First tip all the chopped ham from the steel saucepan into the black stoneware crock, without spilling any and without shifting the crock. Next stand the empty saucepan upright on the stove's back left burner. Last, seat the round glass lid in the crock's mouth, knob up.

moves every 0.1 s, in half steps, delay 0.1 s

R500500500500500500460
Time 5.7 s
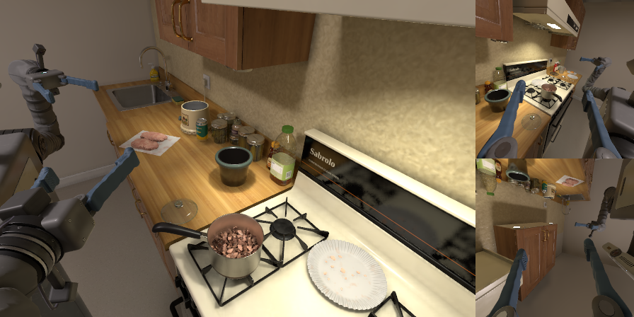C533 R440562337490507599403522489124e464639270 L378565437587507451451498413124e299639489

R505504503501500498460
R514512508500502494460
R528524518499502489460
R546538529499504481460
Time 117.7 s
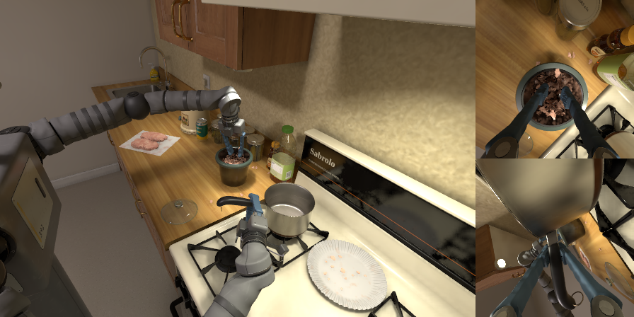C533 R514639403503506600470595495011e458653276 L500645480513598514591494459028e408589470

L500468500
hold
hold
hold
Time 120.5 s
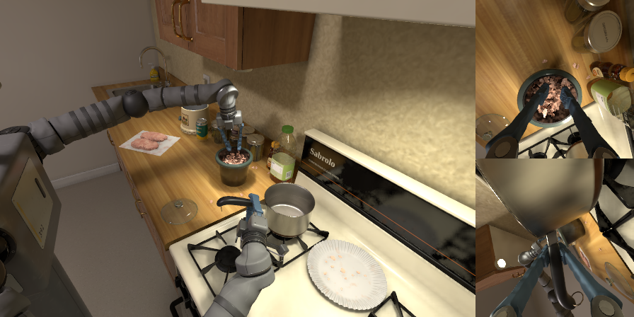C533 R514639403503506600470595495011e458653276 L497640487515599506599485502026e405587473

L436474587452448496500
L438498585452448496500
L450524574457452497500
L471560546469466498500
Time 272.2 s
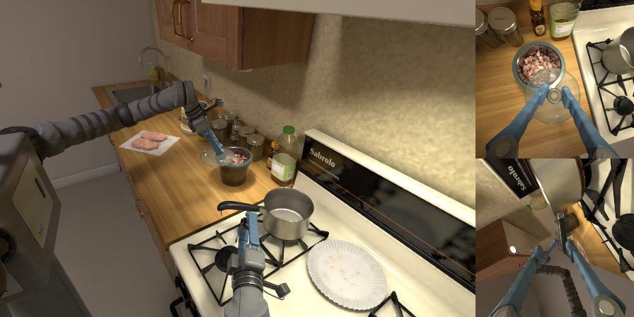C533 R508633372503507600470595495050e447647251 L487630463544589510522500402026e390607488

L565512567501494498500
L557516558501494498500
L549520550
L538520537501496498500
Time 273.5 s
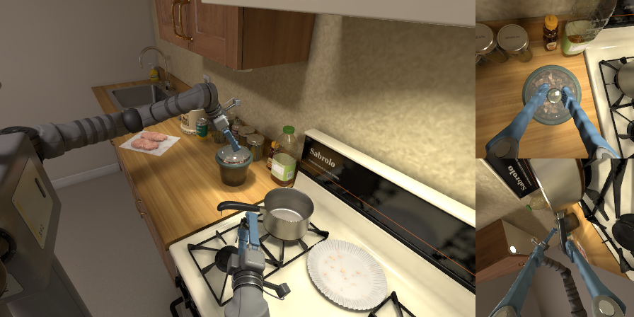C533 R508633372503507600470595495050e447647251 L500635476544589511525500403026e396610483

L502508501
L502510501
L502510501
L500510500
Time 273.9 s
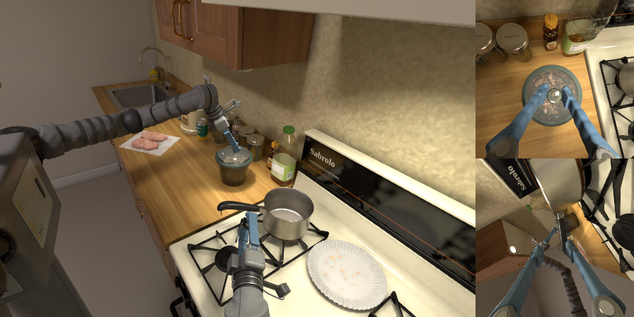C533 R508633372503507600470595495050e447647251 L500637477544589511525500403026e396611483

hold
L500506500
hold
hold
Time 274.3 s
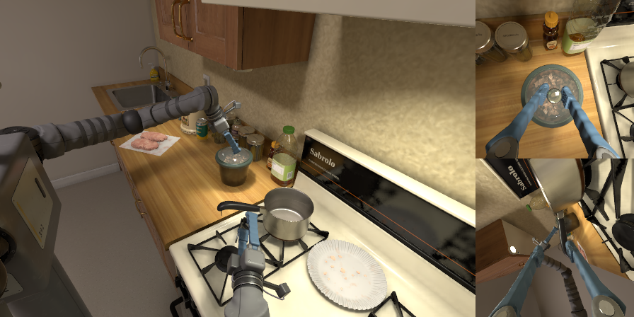C533 R508633372503507600470595495050e447647251 L500638477544589511525500403026e396612483

hold
hold
hold
L498500499
hold
hold
hold
L500502500500500500529
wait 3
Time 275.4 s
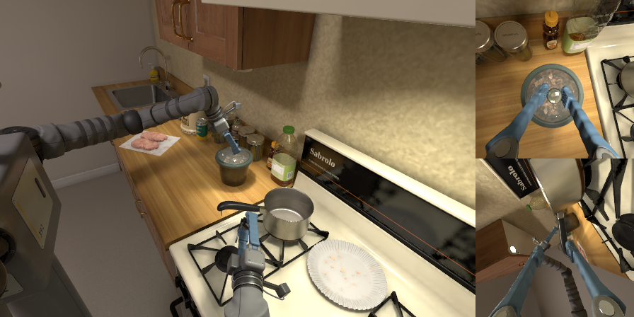C533 R508633372503507600470595495050e447647251 L500638477544589511525500403026e396612483

hold
hold
hold
L496492499
L492482498
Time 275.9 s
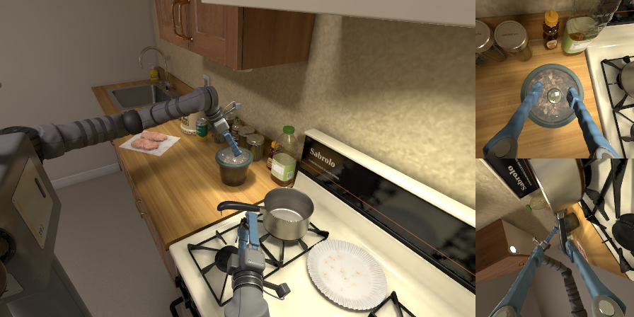C533 R508633372503507600470595495050e447647251 L500639477544589511525500403055e396612483

L483464495
L473450493
L459442489
L446440484
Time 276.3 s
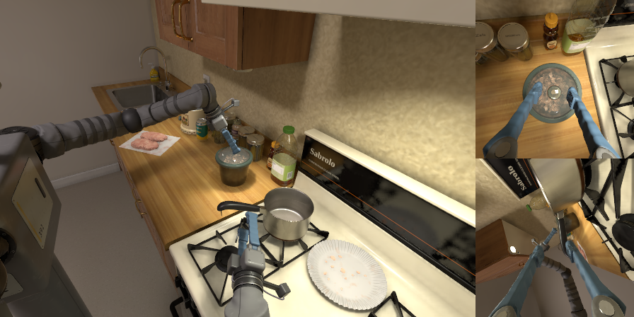C533 R508633372503507600470595495050e447647251 L498634476544589511525500403055e395610484

L431444478
L418448472
L411456468
L411460468
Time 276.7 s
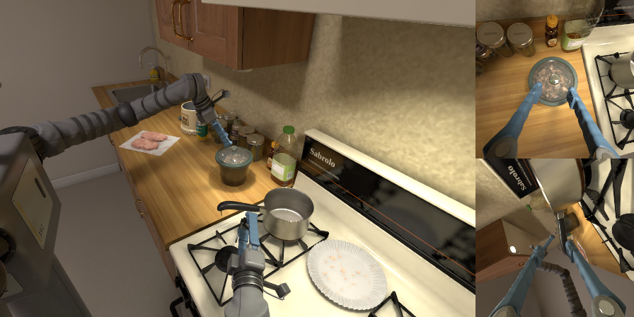C533 R508633372503507600470595495050e447647251 L489625473545589512525500403055e389605489

L425468472
L443476481
L466486489
L483494493
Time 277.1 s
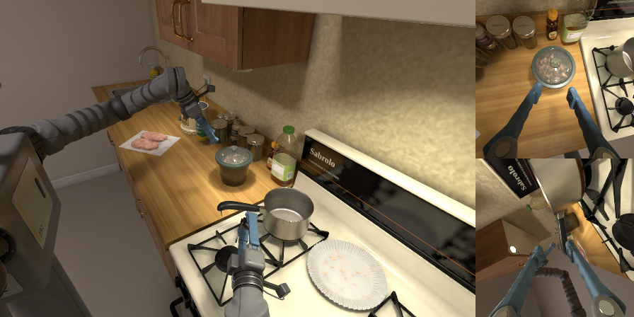C533 R508633372503507600470595495050e447647251 L476619468545589512525500403055e381601494

hold
hold
hold
hold
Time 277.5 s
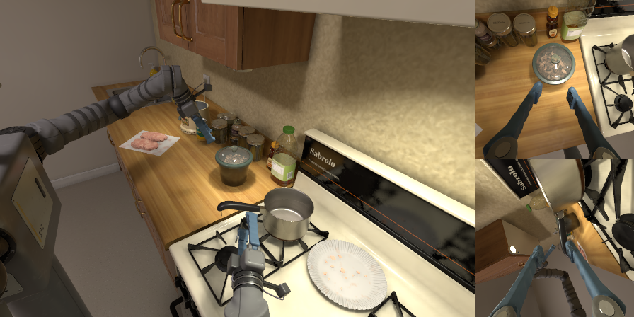C533 R508633372503507600470595495050e447647251 L474619468544589512525500403055e380600495

hold
hold
hold
hold
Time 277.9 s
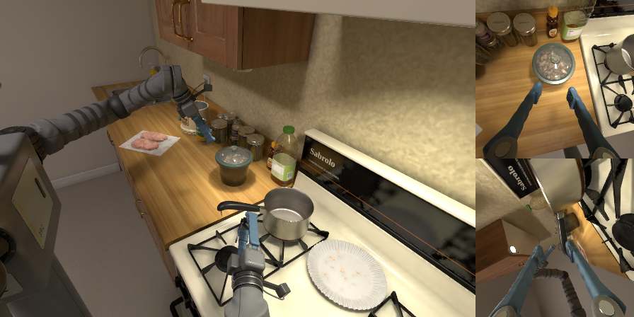C533 R508633372503507600470595495050e447647251 L474619468544589511525500403055e380600495

hold
hold
hold
hold
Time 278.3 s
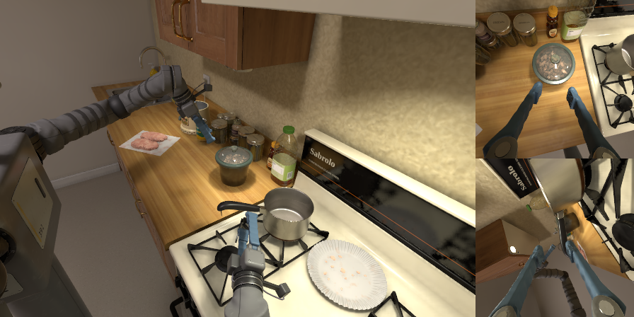C533 R508633372503507600470595495050e447647251 L474619468544589511525500403055e380600495

done
